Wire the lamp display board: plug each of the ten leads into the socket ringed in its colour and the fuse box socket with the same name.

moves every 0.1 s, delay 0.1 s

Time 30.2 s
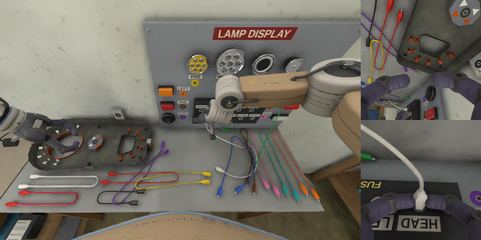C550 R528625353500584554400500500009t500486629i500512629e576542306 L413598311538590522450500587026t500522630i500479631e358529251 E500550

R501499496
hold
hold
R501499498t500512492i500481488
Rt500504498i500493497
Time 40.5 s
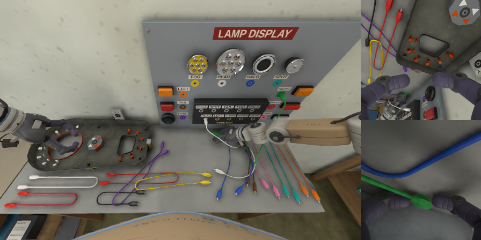C550 R547653352454576546430501429025t500479630i500520630e607560290 L413598310538590522450500587026t500522630i500479631e358529249 E500550

Ri500502502
Rt500499502
R500501498499499500500
R497501498500495500500
R494502498500491500500t500504501i500496501
R495503497500493501500i500495500
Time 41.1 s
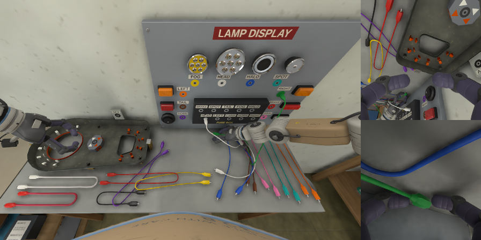C550 R547653352452575545432500426025t500478630i500520631e607560291 L413598310538590522450500587026t500522630i500479631e357529250 E500550

R498504498t500504500i500495500
Rt500503500i500495500
hold
Rt500503501i500496501
Rt500501499i500496498
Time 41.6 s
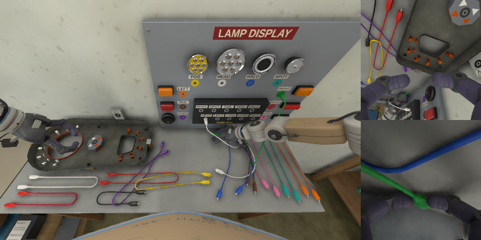C550 R545653352449575542437500422014t500483629i500514630e606561291 L413598310538590522450500587026t500522630i500479631e358529250 E500550

Rt500508495i500485491
Rt500515491i500476483
Rt500516491i500476483
Rt500516492i500475483
hold
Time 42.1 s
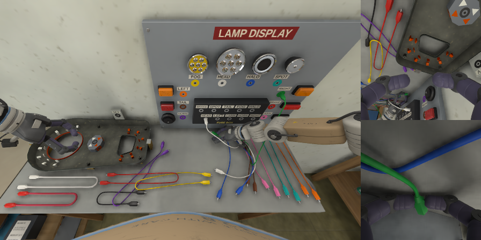C550 R545654352448575542437500422009t500486627i500511628e606561291 L413598310538590522450500587026t500522630i500479631e358529249 E500550

hold
Rt500515491i500474482
hold
R503502498500501499500
R508500496499505499500
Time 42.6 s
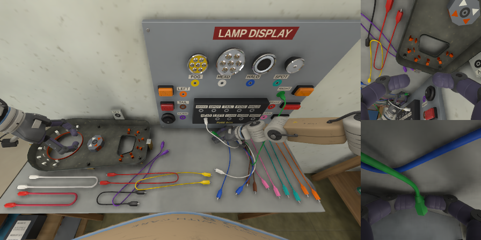C550 R545654352448575541437500422008t500486628i500511629e606561291 L413598310538590522450500587026t500522630i500479631e358529250 E500550

R514498494499511498500
R521494492498517497500
R526490490497521497500
R532486489496524497500t500513493i500478485
R537485488495526496500t500511495i500481489
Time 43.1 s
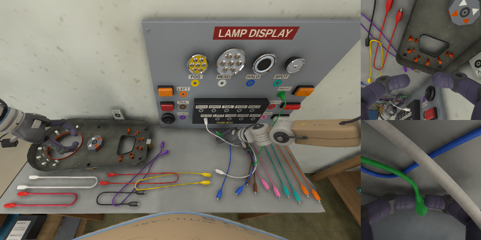C550 R552652349461578549422500437008t500486628i500511630e611558288 L413598310538590522450500587026t500522630i500479631e357529249 E500550

R541484488494527496500t500510495i500483490e515484492
R540483489493525497500t500512494i500481488e512483494
R538477490493523497500t500515492i500478485e510480496
R534471492492520498500t500516490i500475482
R528465494491516498500t500517488i500473479
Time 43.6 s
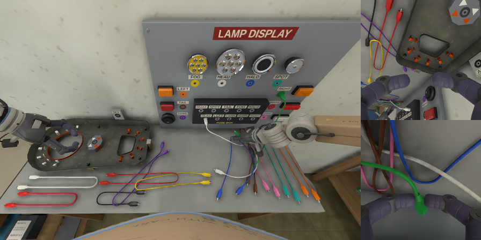C550 R572644343488585551403500477008t500486629i500511630e620550283 L413598310538590522450500587026t500522630i500479631e357529249 E500550

R524461495491513499500t500518488i500472478
R520463496492510499500
R515470497493508499500
R509482497495505499500
R503493499
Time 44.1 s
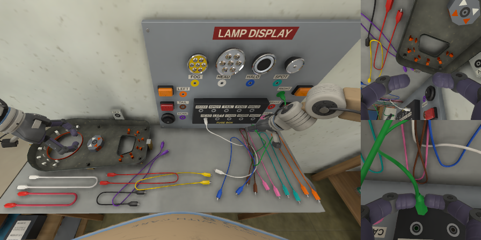C550 R584627341500591541400500498008t500487629i500511631e623539281 L413598310538590522450500587026t500522630i500479631e357529249 E500550

R501498499t500517489i500473480
Rt500514492i500477485
R500499499500501500500t500510495i500482490
R499498502501504500500t500509495i500485491
R498497505501509500500t500509495
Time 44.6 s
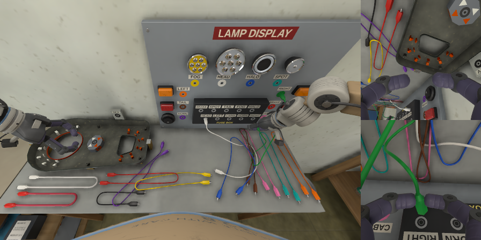C550 R585625341501592540400501500008t500487630i500511631e622538282 L413598310538590522450500587026t500522630i500479631e357529249 E500550

R498497507502511500500i500484491
R498497507502511500500
R499497507502507500500
R500498506
R500499505
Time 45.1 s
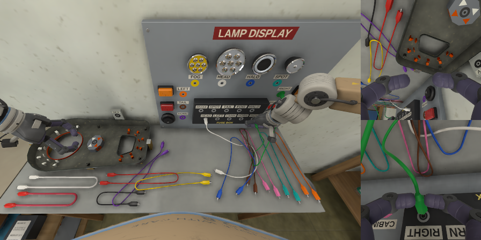C550 R584625345507591541401500516008t500486630i500511631e618538286 L413598310538590522450500587026t500522630i500479631e358529249 E500550

R500499504
R501499503
hold
R500498502t500511493i500482488
R500498503t500513492i500479486
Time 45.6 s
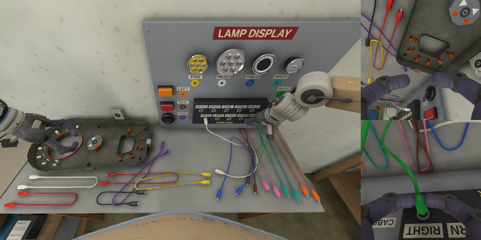C550 R584625347507591541401500516008t500486630i500511631e617538287 L413598310538590522450500587026t500522630i500479631e357529250 E500550

R500499504t500515491i500477484
R500499504t500517489i500474481
R500498505t500518488i500472479
R500497508t500519487i500471477e496496505
R500497509
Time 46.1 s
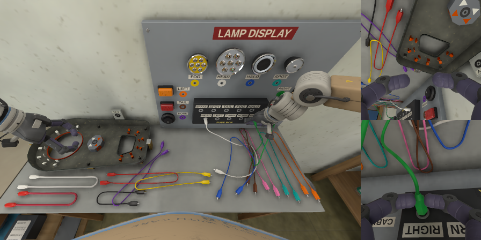C550 R584625348507591541401501516008t500487629i500511631e617539288 L413598311538590522450500587026t500522630i500479631e357529250 E500550

R500497510
R501497511
R500497513
hold
hold
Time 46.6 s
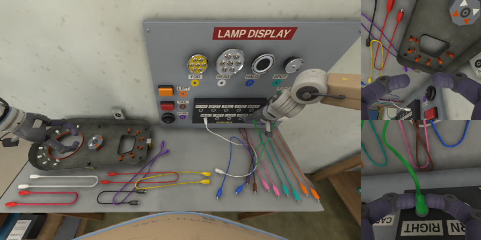C550 R584625350507591541401501516008t500487629i500511631e615538291 L413598311538590522450500587026t500522630i500479631e358529251 E500550

hold
R500497507
R500498502500500500500
R500499499
R500499496
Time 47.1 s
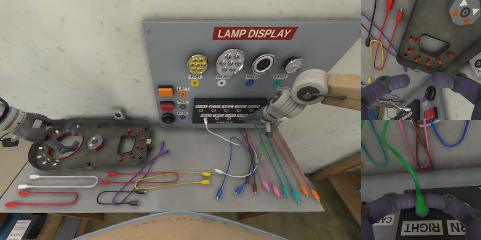C550 R584625349508591541401501516008t500487629i500511631e615538289 L413598311538590522450500587026t500522630i500479631e358529250 E500550

hold
hold
R500499497t500517489i500473480
Rt500514492i500477485
Rt500509495i500484490
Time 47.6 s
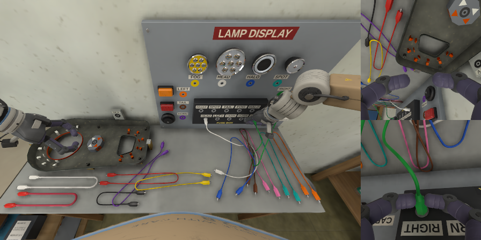C550 R584625348508591541401501516007t500487629i500511631e616538288 L413598310538590522450500587026t500522630i500479631e357529249 E500550

R500499498t500503498i500494497
R500500499t500499500i500501500
Rt500497500i500503500
Rt500496500i500504500
R501499499t500494500i500507499
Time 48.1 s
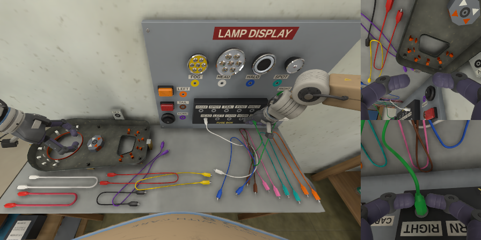C550 R584625348508591541401501516013t500484630i500513631e616538288 L413598310538590522450500587026t500522630i500479631e357529249 E500550

R501498499
R500492497t500499500i500503499
R500487493500499500500i500501500
R499484488499497501500
R499485483499494501500t500497500i500504500
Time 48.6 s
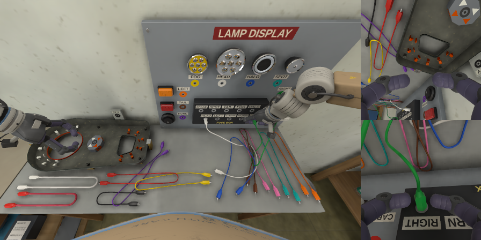C550 R584622346507591540401501515022t500480630i500519630e617537287 L413598310538590522450500587026t500522630i500479631e357529249 E500550

R499488475498489502500
R499491470497484503500
R499495467496481503500
R499498468496479502500
R499500469496478502500t500499501
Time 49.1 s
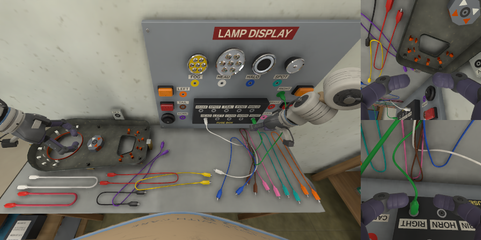C550 R582618333494593536401498490029t500477630i500523630e626534278 L413598310538590522450500587026t500522630i500479631e357529249 E500550

R499500469496477502500e515500477
R499501469497474502500e514499477
R500502468497472501500
R500504468497470501500
R500504467496467501500
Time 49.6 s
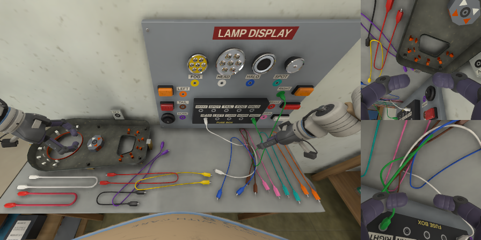C550 R581619317478594525415494448030t500476631i500523630e633535266 L413598310538590522450500587026t500522630i500479631e357529249 E500550

R500505469497466501500
R500505470498465501500
R501506471498463501500
R501506472499462501500
R501506474499461502500
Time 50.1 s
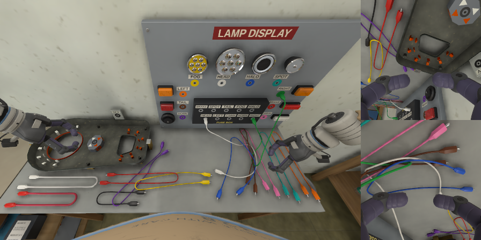C550 R581622302468595503461490408030t500476631i500523630e636536260 L413598310538590522450500587026t500522630i500479631e357529250 E500550

R501505477499462502500e496497512
R501505479499461502500e493496517
R501505482500462502500e493497519
R502506482499463503500e491500519
R502506484499463504500e489498521
